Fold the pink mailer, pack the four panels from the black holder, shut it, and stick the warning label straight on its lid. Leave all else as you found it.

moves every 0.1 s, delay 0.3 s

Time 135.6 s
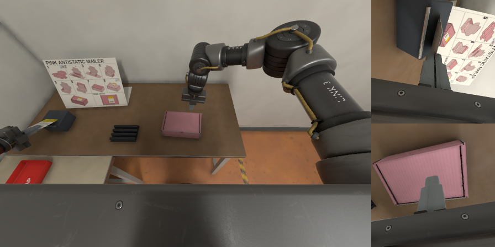C558 R513639360490599504599510493000e571546333 L312645334511546588500411546000e351575252 E500558

L527492500501500500500
L545492502
L560492504502501500500
L568491505
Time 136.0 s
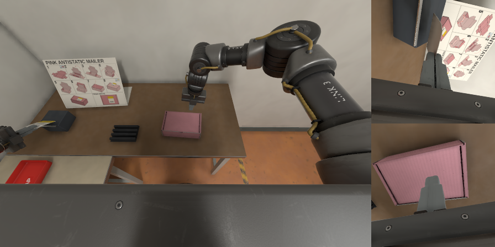C558 R513639360490599504599510493000e571546333 L319641332511546588500411546000e348563246 E500558

L568491504502502499500
L568491505502502499500
L568492505502501499500
L568494505502501500500
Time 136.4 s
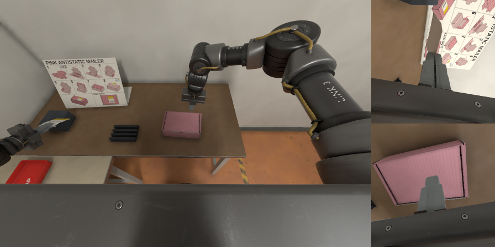C558 R513639360490599504599510493000e571546333 L344637334512544589501410544000e347555238 E500558

L568495505502501500500
L567499505502501499500
L567502505502501499500
L568504505502501499500e507530534
